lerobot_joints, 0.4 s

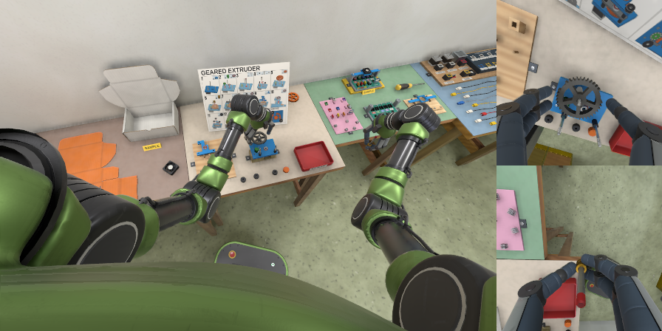R joints 20 30 75 30 -82 128, 659 -374 136, -4 -2 -100, -82 -57 5, 5, tips 0 -12 145, 12 11 146, -12 10 146. L joints -10 18 88 24 -75 142, 613 82 110, -1 1 -100, 67 -75 -2, 79, tips 0 49 146, 12 -47 147, -12 -48 147. Torso joints 726. Base. Head 13 63. Camera 96 13 861, 44 10 -89, 22 -98 0
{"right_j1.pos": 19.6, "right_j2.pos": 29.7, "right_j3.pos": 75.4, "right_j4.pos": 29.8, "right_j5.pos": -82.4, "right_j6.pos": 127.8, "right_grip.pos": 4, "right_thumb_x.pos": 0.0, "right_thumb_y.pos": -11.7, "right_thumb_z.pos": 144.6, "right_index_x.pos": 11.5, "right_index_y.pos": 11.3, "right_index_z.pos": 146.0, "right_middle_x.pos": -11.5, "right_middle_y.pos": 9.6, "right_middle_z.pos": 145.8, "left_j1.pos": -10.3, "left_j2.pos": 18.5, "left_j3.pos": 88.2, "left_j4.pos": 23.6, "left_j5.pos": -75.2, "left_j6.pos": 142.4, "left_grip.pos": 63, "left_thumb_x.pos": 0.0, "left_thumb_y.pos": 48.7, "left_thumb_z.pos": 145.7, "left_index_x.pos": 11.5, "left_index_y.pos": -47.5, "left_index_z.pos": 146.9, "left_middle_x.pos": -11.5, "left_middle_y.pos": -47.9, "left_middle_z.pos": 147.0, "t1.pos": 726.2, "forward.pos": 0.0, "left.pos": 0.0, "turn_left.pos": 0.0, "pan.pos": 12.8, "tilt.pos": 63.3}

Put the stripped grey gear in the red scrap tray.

{"right_j1.pos": 19.6, "right_j2.pos": 29.7, "right_j3.pos": 75.5, "right_j4.pos": 29.8, "right_j5.pos": -82.4, "right_j6.pos": 127.8, "right_grip.pos": 0, "right_thumb_x.pos": 0.0, "right_thumb_y.pos": -7.4, "right_thumb_z.pos": 142.7, "right_index_x.pos": 11.5, "right_index_y.pos": 6.2, "right_index_z.pos": 143.8, "right_middle_x.pos": -11.5, "right_middle_y.pos": 5.5, "right_middle_z.pos": 143.9, "left_j1.pos": -10.3, "left_j2.pos": 18.2, "left_j3.pos": 87.7, "left_j4.pos": 23.7, "left_j5.pos": -74.4, "left_j6.pos": 142.0, "left_grip.pos": 56, "left_thumb_x.pos": 0.0, "left_thumb_y.pos": 41.2, "left_thumb_z.pos": 145.8, "left_index_x.pos": 11.5, "left_index_y.pos": -40.0, "left_index_z.pos": 146.9, "left_middle_x.pos": -11.5, "left_middle_y.pos": -40.9, "left_middle_z.pos": 147.0, "t1.pos": 726.3, "forward.pos": 0.0, "left.pos": 0.0, "turn_left.pos": 0.0, "pan.pos": 12.8, "tilt.pos": 63.3}
